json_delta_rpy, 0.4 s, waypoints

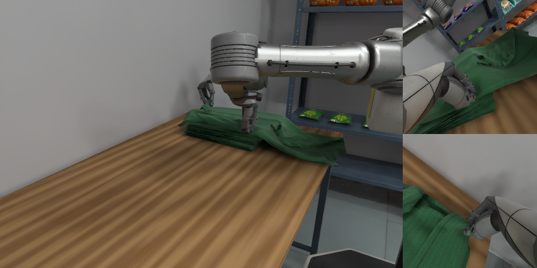R 805 -143 81, -24 0 -97, 97 0 -24, 0, tips 17 43 135, 25 59 136, 6 58 136, -11 52 131. L 509 77 77, 0 -4 -100, -4 100 -4, 0, tips 18 -44 133, 24 -58 135, 6 -60 134, -11 -56 132. Base. Camera 96 1095 475, 49 -80 -36, -85 -52 0

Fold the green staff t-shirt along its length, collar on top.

{"right": {"position": {"x": 0.4, "y": 0.1, "z": -0.5}, "thumb": {"thumb_x": 1.1, "thumb_y": 12.6, "thumb_z": -3.3}, "index": {"index_x": -0.4, "index_y": -6.4, "index_z": -3.0}, "middle": {"middle_x": 0.2, "middle_y": -4.7, "middle_z": -2.0}, "ring": {"ring_x": 0.0, "ring_y": -0.1, "ring_z": 0.0}}, "left": {"position": {"x": 7.0, "y": 1.4, "z": 19.5}, "rotation": {"roll": 0.3, "pitch": 0.1, "yaw": 0.0}, "grip": 0.02, "thumb": {"thumb_x": -0.6, "thumb_y": 2.6, "thumb_z": 0.7}, "index": {"index_x": 0.6, "index_y": -1.4, "index_z": 0.2}, "middle": {"middle_x": 0.0, "middle_y": -0.7, "middle_z": 0.3}, "ring": {"ring_x": 0.0, "ring_y": 0.2, "ring_z": 0.0}}, "base": {"forward": 0.1, "left": 0.0, "turn_left": 0.0}}
